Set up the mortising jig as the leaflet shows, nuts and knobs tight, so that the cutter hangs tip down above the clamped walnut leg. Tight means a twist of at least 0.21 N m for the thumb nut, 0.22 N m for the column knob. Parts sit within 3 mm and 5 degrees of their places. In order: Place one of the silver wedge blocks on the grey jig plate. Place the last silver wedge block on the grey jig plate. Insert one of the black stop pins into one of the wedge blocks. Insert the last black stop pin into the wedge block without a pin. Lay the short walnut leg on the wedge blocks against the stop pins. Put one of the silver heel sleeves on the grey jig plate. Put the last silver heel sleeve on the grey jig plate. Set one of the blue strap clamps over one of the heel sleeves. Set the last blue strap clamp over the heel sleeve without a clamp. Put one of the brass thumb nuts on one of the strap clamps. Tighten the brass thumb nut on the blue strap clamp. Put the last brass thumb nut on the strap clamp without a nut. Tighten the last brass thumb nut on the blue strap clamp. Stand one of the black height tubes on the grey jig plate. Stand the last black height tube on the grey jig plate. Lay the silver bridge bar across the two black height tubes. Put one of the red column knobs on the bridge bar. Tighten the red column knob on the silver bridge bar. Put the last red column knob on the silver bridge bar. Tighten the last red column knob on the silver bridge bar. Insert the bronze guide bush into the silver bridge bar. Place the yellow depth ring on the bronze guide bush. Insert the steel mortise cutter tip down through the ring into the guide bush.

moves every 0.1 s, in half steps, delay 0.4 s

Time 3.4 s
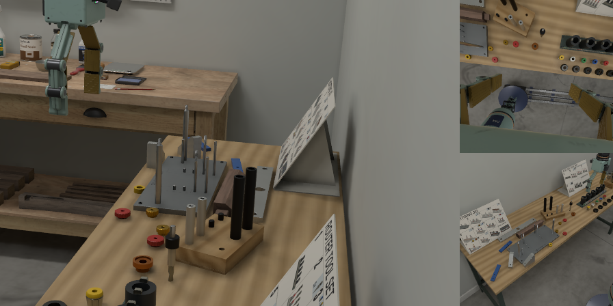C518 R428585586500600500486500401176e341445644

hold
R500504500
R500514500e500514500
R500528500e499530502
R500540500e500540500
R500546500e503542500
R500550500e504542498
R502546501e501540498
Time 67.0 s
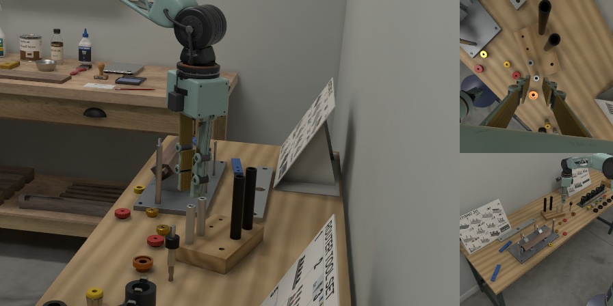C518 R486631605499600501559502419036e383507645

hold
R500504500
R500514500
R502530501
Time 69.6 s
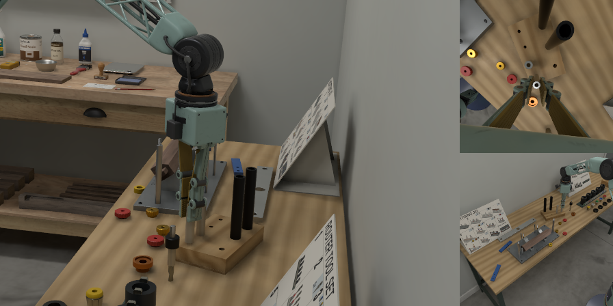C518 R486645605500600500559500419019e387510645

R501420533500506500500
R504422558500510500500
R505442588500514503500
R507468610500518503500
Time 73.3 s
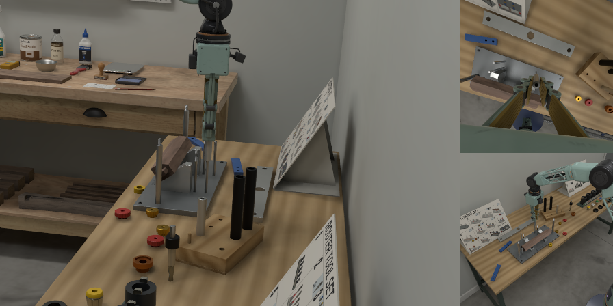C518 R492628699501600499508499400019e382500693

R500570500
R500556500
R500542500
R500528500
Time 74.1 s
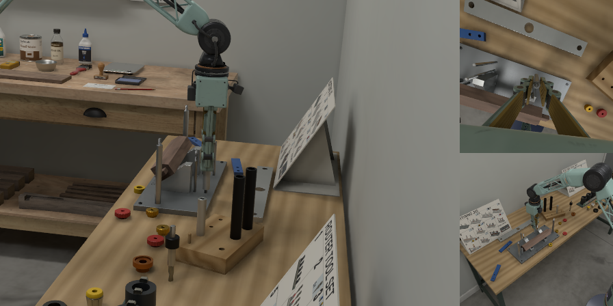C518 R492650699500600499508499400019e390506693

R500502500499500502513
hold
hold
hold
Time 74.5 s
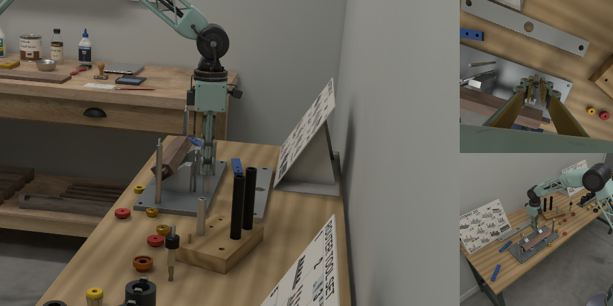C518 R492652699501600499508499400019e391506693

hold
hold
R500500500
R500498500
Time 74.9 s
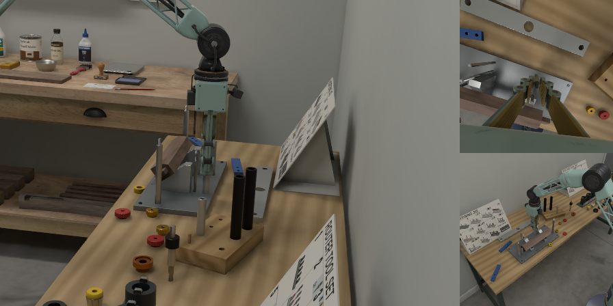C518 R492652699500600498508498400019e391507693

R500488500
R500472500
R498448499
R500428494
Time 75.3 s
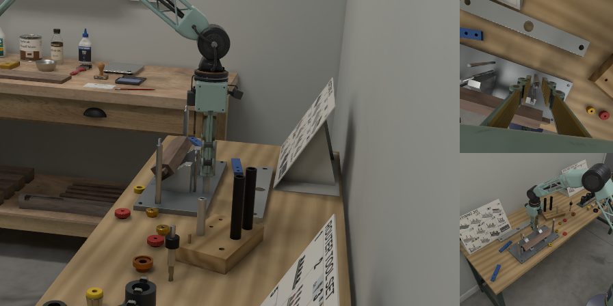C518 R492653699500600498508498400032e391507693

R499420476
R502426452502500501504
R500450419
R501474393
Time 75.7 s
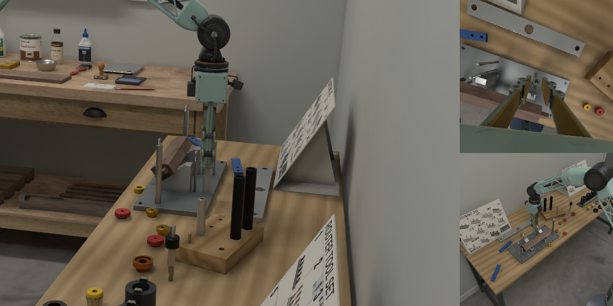C518 R492644699501600498508498400032e389505693

R500488379
R499492377
R499492377
R499492377
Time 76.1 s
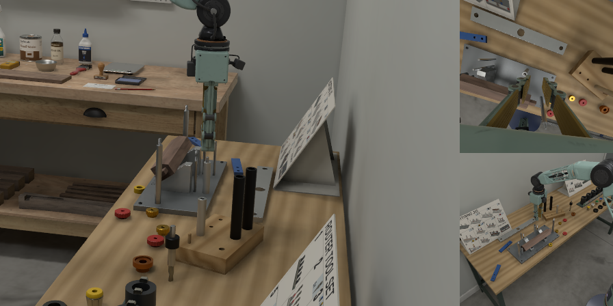C518 R492630686501600499508499400036e383500688

R499492377
R501492378
R500494382497500500500
R499494389
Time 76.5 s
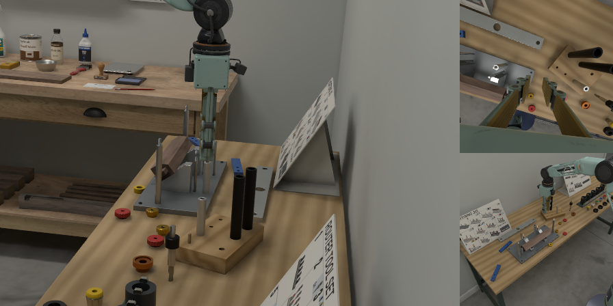C518 R492628662500600500508500400036e383500674

R499496405
R501500425497500500500
R500516453
R501532474
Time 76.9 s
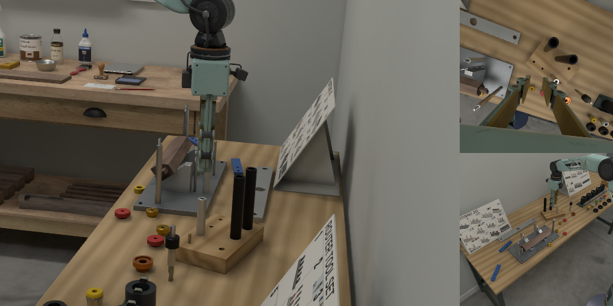C518 R492626632500600501508501400036e384503661

R501532490
R500524497
R500512503
hold
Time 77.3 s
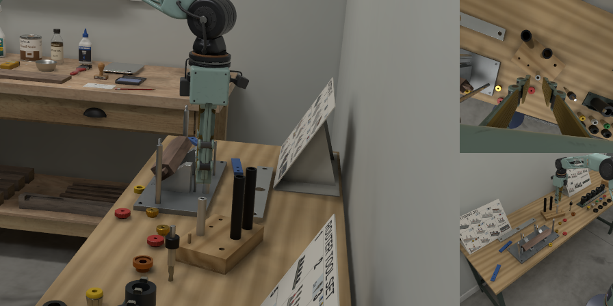C518 R492628618500600501508501400036e385506652

hold
hold
R500508500
R500520500
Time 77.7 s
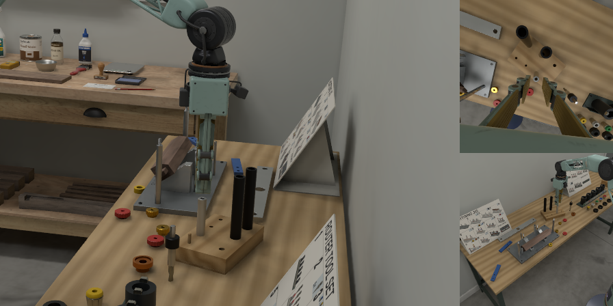C518 R492632617500600500508500400036e387508652

R500536500
R500546500
R501546498
R501540498
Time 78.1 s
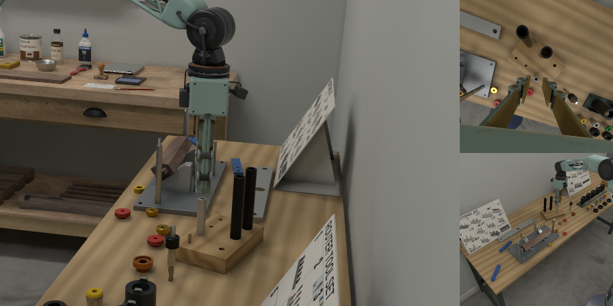C518 R492633617500600500508500400036e387507652

R500528500
R499518502
hold
hold
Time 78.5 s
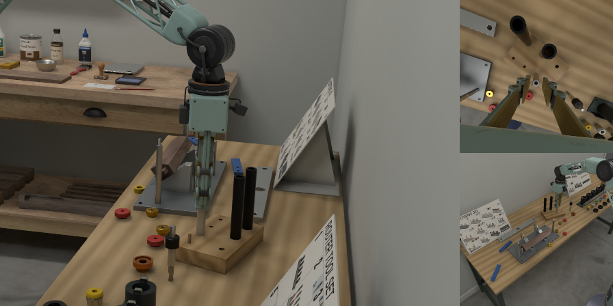C518 R492643617499600500508500400036e390510651

hold
R500500500500500500464
hold
hold
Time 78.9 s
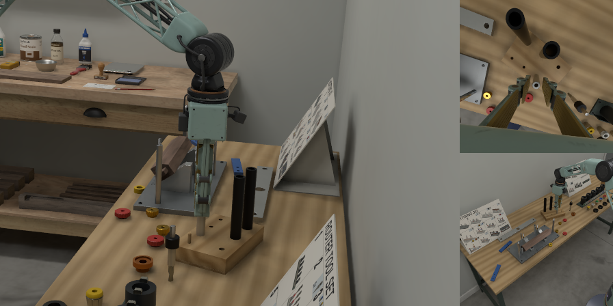C518 R492646617500600500508500400036e391511650

hold
hold
hold
hold
hold
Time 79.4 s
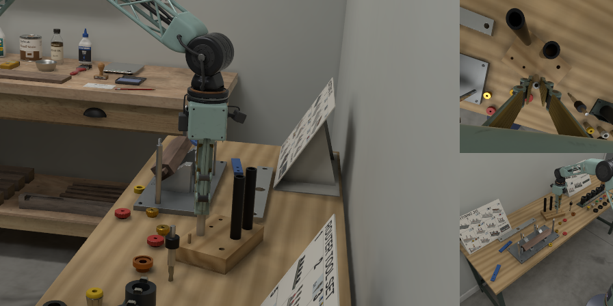C518 R492646617500600500508500400019e391511650

R500486500
R500472500
R500456500
R502448501
R501448514
R501460533
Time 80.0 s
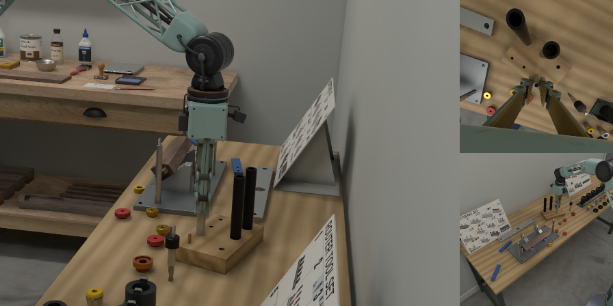C518 R492646617500600500508500400019e390511651

R503474565
R505480593
R505482614
R505482624
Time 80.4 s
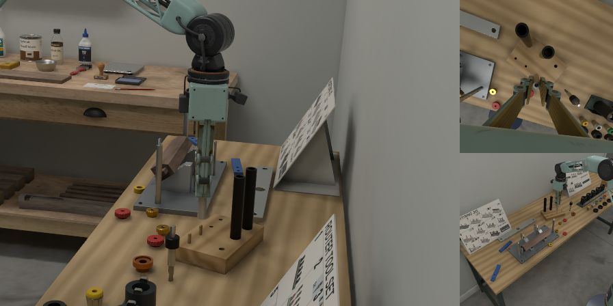C518 R492635618500600500508500400019e387508652

R505480627
R506480626
R506482626
R505482627
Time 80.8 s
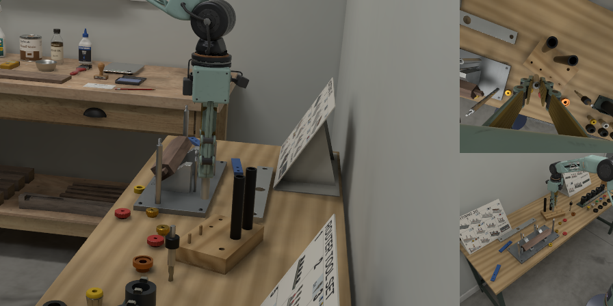C518 R493630637500600499508499400019e385504663

R505482627
R505482627503500500500
R506480626
R506480626
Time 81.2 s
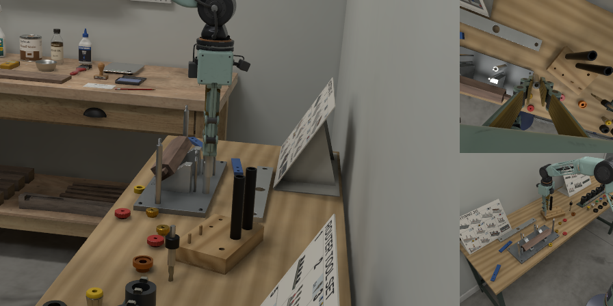C518 R494626665500600498508498400019e384501677

R505482627
R506482626
R506482617
R505486606
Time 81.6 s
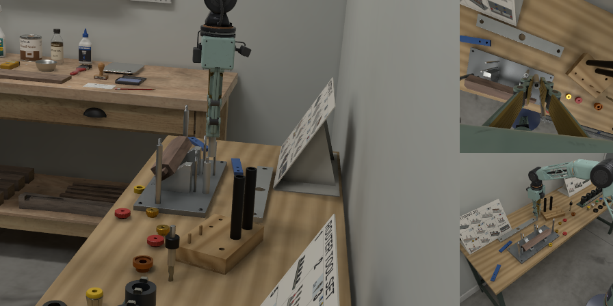C518 R495621693500600498508498400019e383500690

R503492589
R504498566
R502516538
R503530515
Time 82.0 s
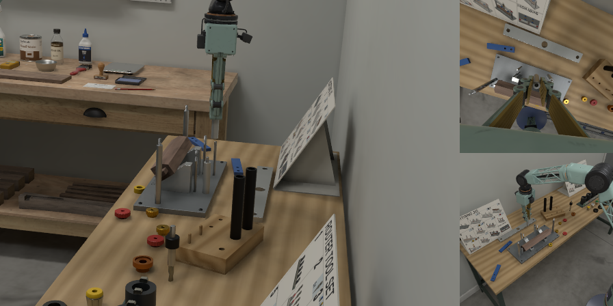C518 R496617721500600498508498400019e384502703

R502528504
R500516500
R498506499
hold
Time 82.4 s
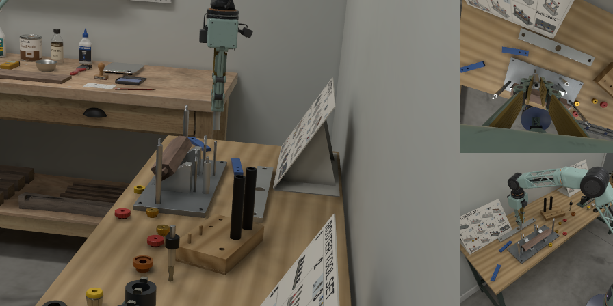C518 R497617736500600498508498400019e386504711

hold
hold
R500510500
R500520500
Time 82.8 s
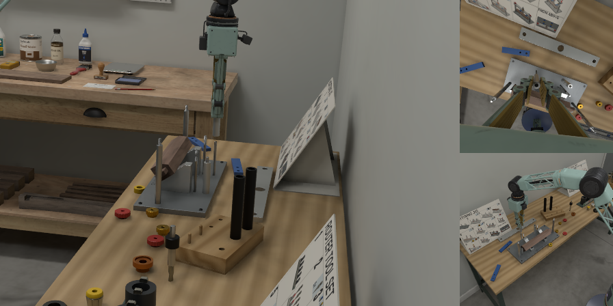C518 R497622737500600499508499400019e386505710

R500524500498502499500
R500518500
R500514500
R500512500
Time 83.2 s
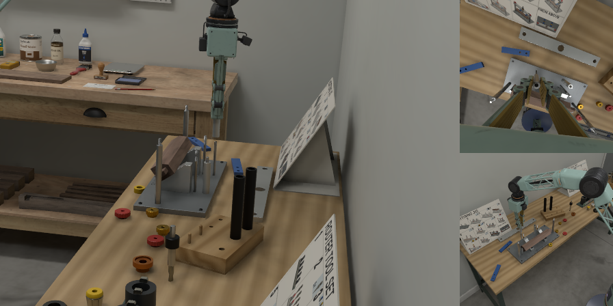C518 R497623737500600499508499400019e387505711

R500508500
hold
hold
hold
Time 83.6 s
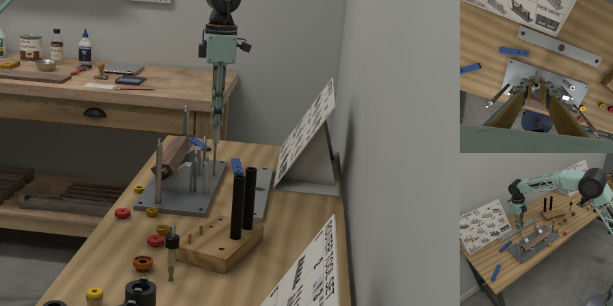C518 R497627737501600499507499400019e387506711

R500508500
R500522500
R500544500
R500560500
R500572500
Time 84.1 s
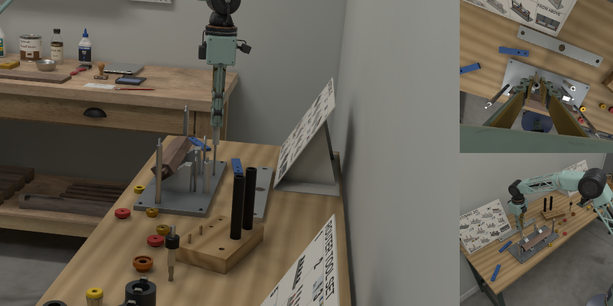C518 R497628737501600499507499400019e388506711

R500570500
R500556500
R500542500
R500528500
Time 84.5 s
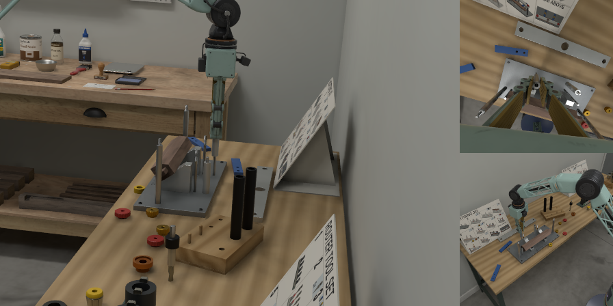C518 R497639737500600499507499400019e390509712

R500518500
R498508499
hold
hold
